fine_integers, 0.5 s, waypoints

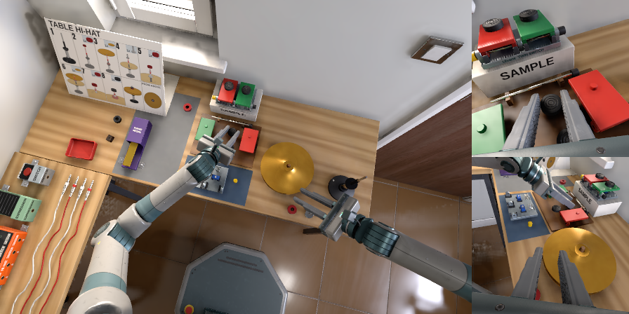R 492 -106 154, 34 72 -60, 90 -43 0, 26. L 698 178 31, 79 -20 -58, -25 -97 0, 34. Base. Camera 313 74 1051, 27 6 -96, 25 -97 1
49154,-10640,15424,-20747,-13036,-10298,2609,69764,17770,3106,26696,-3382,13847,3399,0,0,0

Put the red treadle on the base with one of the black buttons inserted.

49133,-10635,15440,-20748,-13039,-10302,2609,69235,10866,7503,26148,-4665,13534,0,1,2,-1
